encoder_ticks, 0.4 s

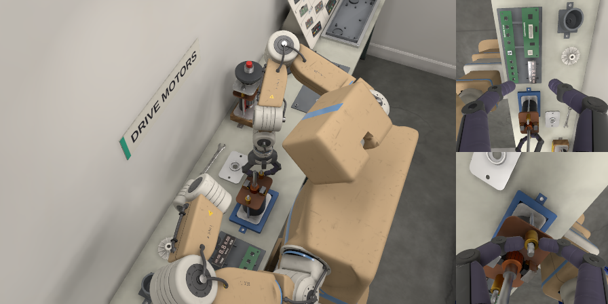R joints 112 11 -111 127 -65 6 -7, 274 -128 145, 0 0 -100, -86 -51 0, 17, tips 0 -18 130, 0 16 130. L joints 144 32 -112 127 -69 40 5, 296 218 316, 0 0 -100, 100 1 0, 46, tips 0 31 146, 0 -31 146. Torso joints 488. Base. Camera 4 563 1388, 28 -49 -83, -89 -45 -4
3321,2174,783,3497,1313,2112,1970,17,0,-18,130,0,16,130,3689,2407,773,3488,1266,2500,2100,46,0,31,146,0,-31,146,488,0,0,2048

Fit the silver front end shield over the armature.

3321,2174,783,3497,1314,2112,1970,48,0,-33,130,0,32,130,3689,2407,773,3488,1266,2500,2100,46,0,31,146,0,-31,146,488,0,0,2048
